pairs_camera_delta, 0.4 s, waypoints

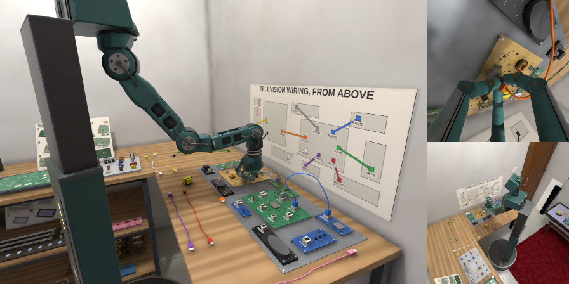R 149 157 1034, -14 63 77, -32 -76 56, 9, tips 0 -4 149, 15 9 151, -15 9 151. Base. Camera 1294, -5 -96 -28

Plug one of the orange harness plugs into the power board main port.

position x=+1 y=+5 z=+2 rotation rx=-0.6 ry=+0.0 rz=-0.2 grip=+3 thumb thumb_x=+0 thumb_y=+0 thumb_z=+0 index index_x=-32 index_y=-19 index_z=-25 middle middle_x=+33 middle_y=-19 middle_z=-26 | base forward=+0 left=+0 turn_left=+0.0
